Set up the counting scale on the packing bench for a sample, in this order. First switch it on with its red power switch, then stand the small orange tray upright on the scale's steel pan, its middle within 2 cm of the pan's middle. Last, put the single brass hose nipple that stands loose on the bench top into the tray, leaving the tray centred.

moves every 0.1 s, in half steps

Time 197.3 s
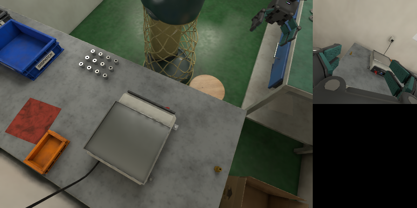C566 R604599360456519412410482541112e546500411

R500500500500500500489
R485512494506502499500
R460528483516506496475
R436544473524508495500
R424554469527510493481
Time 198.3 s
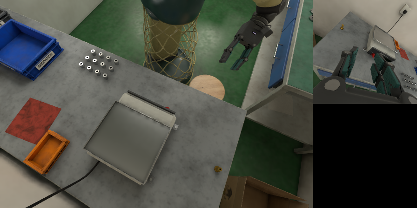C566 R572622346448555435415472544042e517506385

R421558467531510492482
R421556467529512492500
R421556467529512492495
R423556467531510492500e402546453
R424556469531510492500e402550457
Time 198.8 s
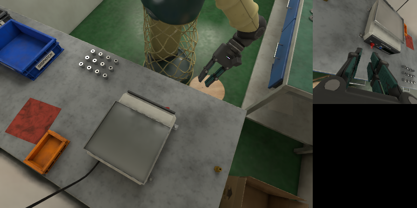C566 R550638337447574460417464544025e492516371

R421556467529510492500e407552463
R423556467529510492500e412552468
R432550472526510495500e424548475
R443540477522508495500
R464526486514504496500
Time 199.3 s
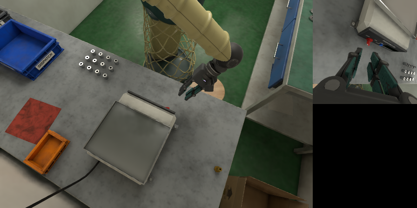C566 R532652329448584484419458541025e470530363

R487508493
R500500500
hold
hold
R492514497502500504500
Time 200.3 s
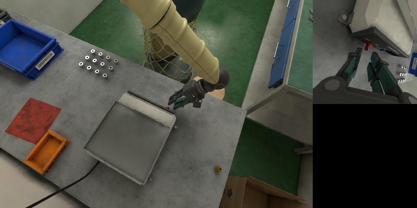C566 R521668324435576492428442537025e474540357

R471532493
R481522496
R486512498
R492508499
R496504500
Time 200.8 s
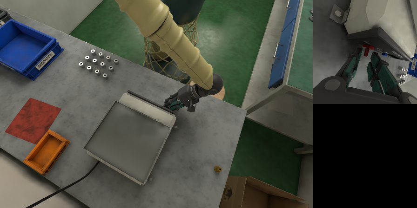C566 R516673323434574493429440537025e474544355

hold
hold
R502500500500500502475
hold
hold
hold
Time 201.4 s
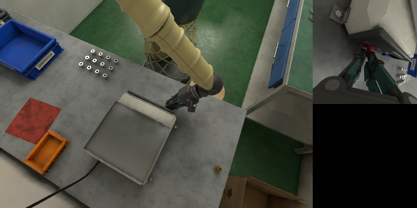C566 R516673323433574493429439536009e475544355

R500500502498500496500
R498498502492500485500
R498498502487500473500
R496498502484500468500e416492518
R496498502482502466500
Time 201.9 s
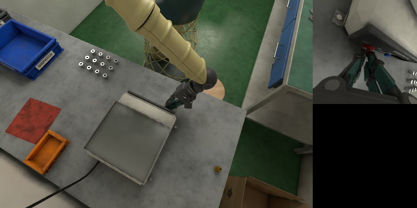C566 R516673323447583485420456541009e462542357

R496498502484502466500
R498498502484502468500
R498498502484502468500
R498498502484502466500
R498498502484502466500
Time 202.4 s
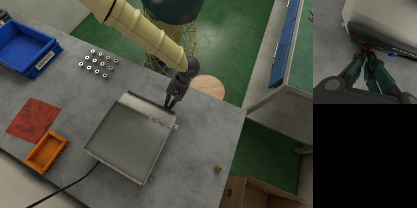C566 R515673324475592470411491545009e439543364

R498498502484502466500
R498498502484502466500
R498498502484500466500
R498498502486500465500
R498498502486500465500
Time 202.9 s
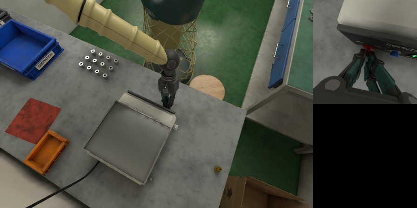C566 R514673324506589454414528543009e414553373

R500498502484500466500
R500498502484502466500
R500498502484500468500
R500498502486500467500
R500498502486500469500
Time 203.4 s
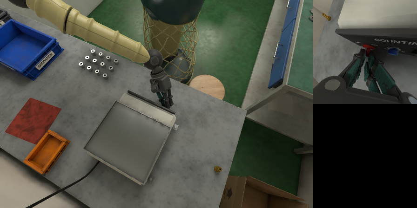C566 R513673325532574441429560536009e392574385

R502498500489500473500
R502498500494500485500
hold
R504496500
hold
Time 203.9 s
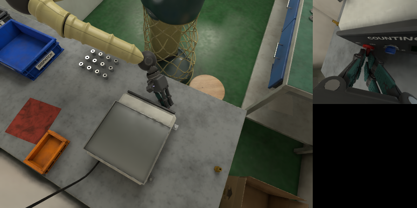C566 R513674325541566437437570533009e386582390

R504496500500500500513
hold
hold
hold
R497496506
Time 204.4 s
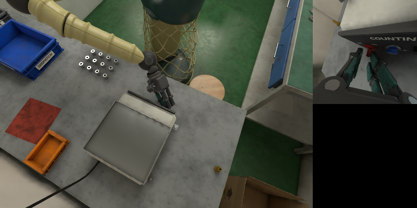C566 R514673325541566437437570532022e386581390

R495476525502498504500
R489454540503496512500e478482531
R477434527507494521503e474484537
R466422506510492531500e476478535
R461414491512490535500e493460523
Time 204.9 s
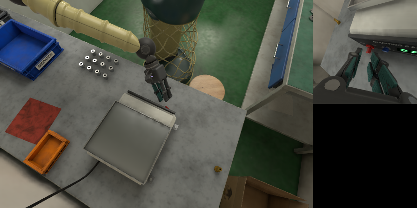C566 R508660330533574441426559532025e381578398

R458410485513492539500e503444512
R456408483513496539500e514436502
R453408481513500539504
R451406478511504539500
R447410474511506541500
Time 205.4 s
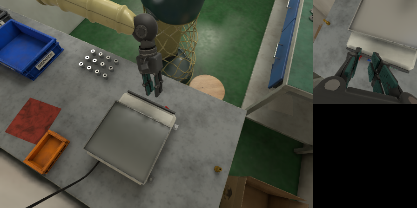C566 R496635325508587451410527535029e383562400

R436418469509510541500
R425430465507514537503
R410450458506516535500
R402468453506518535500
R397484452506520534500
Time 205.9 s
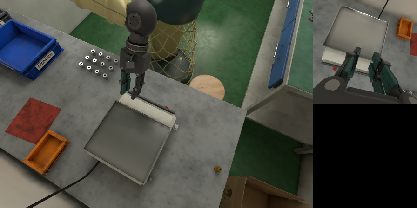C566 R474619314473587458411495546032e388550400

R399494452504520530504e503496496
R395498450501518524500e500506498
R395500450500516520500e496506502
R397498452502514516500e492512503
R397498452499510512504e487516508
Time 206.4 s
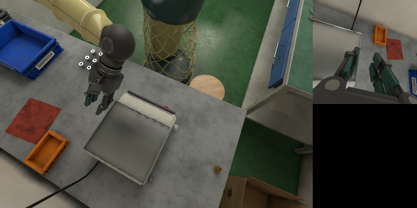C566 R446618301451580466422477559036e387552401

R397500450499508508500e482518514
R397500450
R399508450496500498500
R401518451495498495500
R406536455495494493500
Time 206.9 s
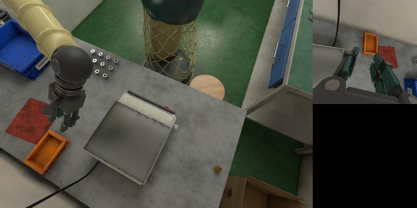C566 R419620287450580467424478561040e380560405

R414554456495490491500
R423570461494488487500
R431578464492488485500
R436584467492486483500
R440582469492484483500
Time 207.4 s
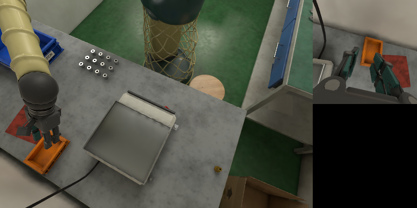C566 R400637277462584460417489555040e373574410

R449572474492486485500
R461556479493488489500
R481530490
hold
hold
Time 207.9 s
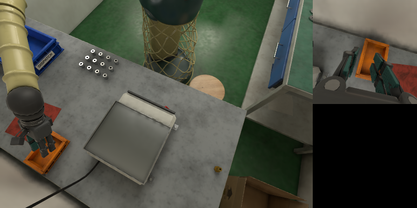C566 R388653271476585453411500547040e371581413

hold
R505524491
R496556480
R493574477500500500500
R493574479
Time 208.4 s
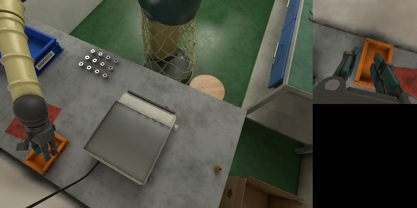C566 R386663267475585453412500547040e374578408

R492558487
R495540493
R500526498
R500516500
R500510502
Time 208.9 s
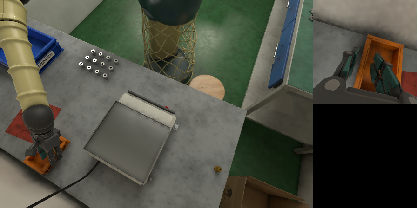C566 R385673265475585453411500546040e377577403

hold
hold
R500502502500500500460
hold
hold
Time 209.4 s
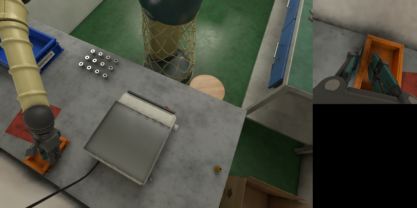C566 R385673265475585453411500546028e377578403

hold
R500498502
R500470504
R504436503
R519412504
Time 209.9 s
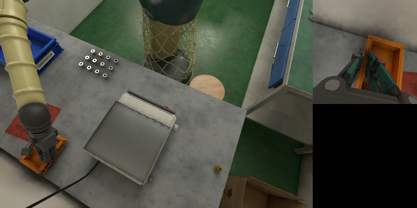C566 R385666265476585453411500546014e376577405

R535404506
R559412507
R578422509
R592432511
R596442511
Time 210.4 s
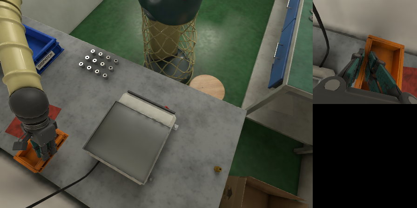C566 R400644266476585452412501547014e377571406

R586454510
R569464506
R539480503
hold
hold
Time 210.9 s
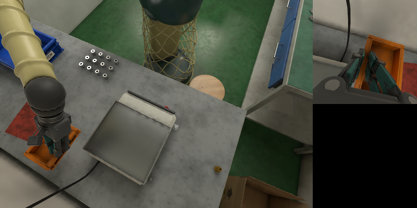C566 R414636268475584453412500547014e380565403

hold
R492508499
hold
R508506499
R545504503
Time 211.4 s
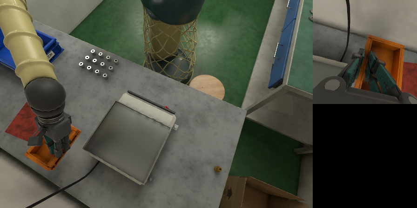C566 R415637268476585453412501547014e380566403

R582496508
R604492512
R617490514500498502500e534474466
R621492514
R617496514
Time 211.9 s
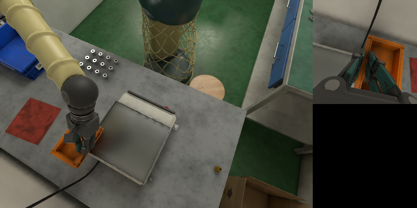C566 R439637270476584452411500546014e390557394

R612496511
R608498509
R604500510
R598508508
R592516507
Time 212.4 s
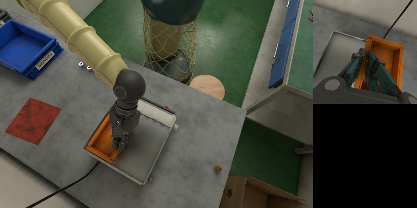C566 R471636273475584452411500546014e405548383

R567530504
R540542501
R522538501
R510526503
R502516502
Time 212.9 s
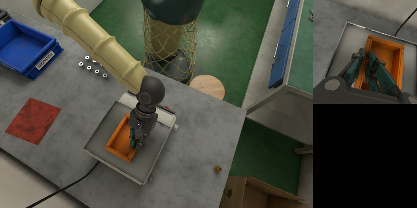C566 R482645274476584452411500546014e413548376

R500510500
R500506502500500500520
hold
hold
hold
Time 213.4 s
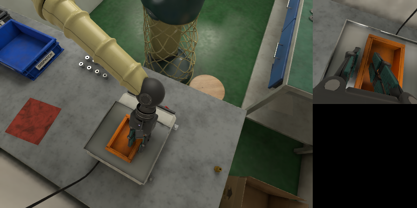C566 R482647274476584452411501546034e414549376

hold
R502498500
hold
hold
hold
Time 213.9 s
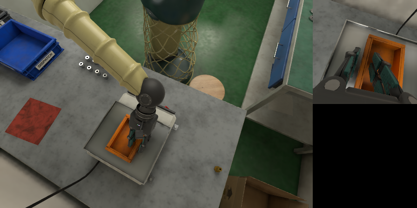C566 R481647274476584452411501546034e414549375

R502468504
R513440507500498500500
R545440503498488500500
R576462495500478500500
R593490485500472500500
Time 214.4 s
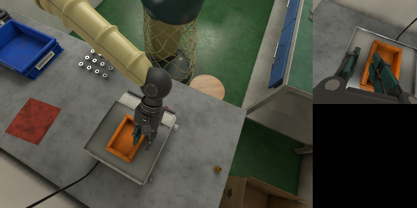C566 R490636274480584450408501538034e416544376

R597512482500472500503e548504464
R597522482500472500500
R597526482500470500500
R599526484498470500500
R599526484498470500500
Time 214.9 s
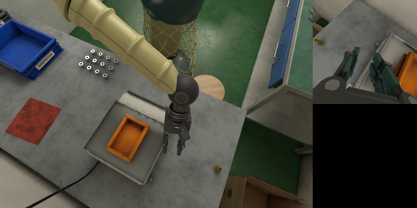C566 R516642269493584447401500512037e431546366

R599526484500470498500
R597526482500472498500
R599526482498472500500
R599526484498470500500
R599526484500470498500
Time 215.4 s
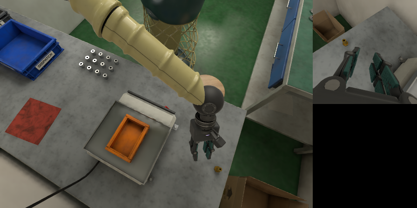C566 R543649265508584447401499485037e448550357

R595524483500472498500
R581522484498476500500
R561516491498480500500
R534508496500488498500
hold
